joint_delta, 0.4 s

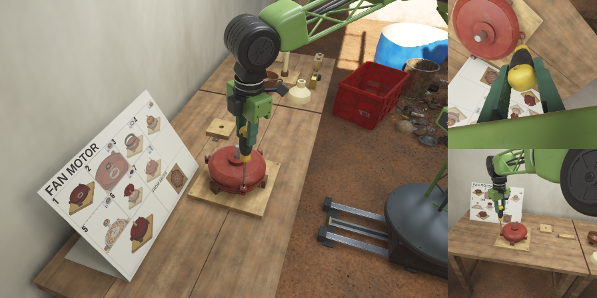R joints -8 48 59 0 72 168, 1051 132 246, 0 0 -100, -34 94 0, 32. Torso joints 580. Base. Camera 1228 705 728, -16 -74 -65, -98 21 0

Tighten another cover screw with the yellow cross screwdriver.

R500499496500506244468 B500500500
